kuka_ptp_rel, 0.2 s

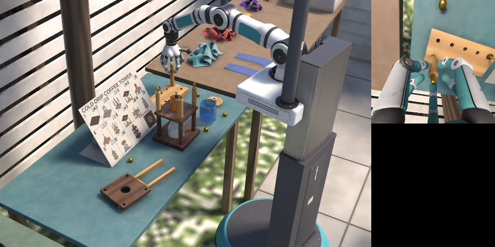R joints 5 77 42 0 60 -66, 783 -68 134, 0 0 -100, 50 87 0, 42, tips 0 -29 146, 28 -9 147, 17 23 147, -17 23 146, -27 -9 146. Torso joints 846. Base. Camera -779 1612 1438, 53 -61 -59, -75 -66 0

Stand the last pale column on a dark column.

PTP_REL {A1 0.02, A2 0.60, A3 -0.40, A4 0.00, A5 -0.21, A6 -0.02}
